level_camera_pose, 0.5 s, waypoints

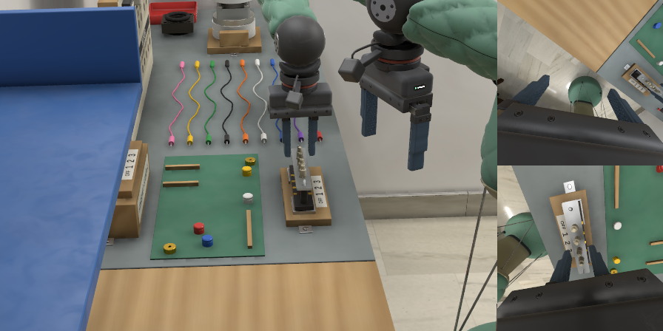R 77 688 1366, 0 100 0, -100 0 -7, 34. L 189 525 1051, 0 100 0, -41 0 91, 110. Camera 790, -1 47 88, 100 2 0
R519672591500600500400500493034 L547631513500600500459500591110

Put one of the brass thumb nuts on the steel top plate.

R504674614500600500435500424031
